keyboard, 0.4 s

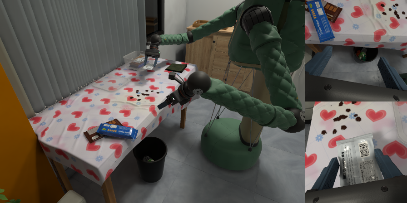R -37 552 1369, -25 72 -65, -93 1 36, 69. L 55 478 730, -53 71 47, 67 0 74, 89. Base. Camera 1430, -1 54 84, 100 3 0

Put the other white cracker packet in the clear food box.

R> a29 r14 w86 e3 x1
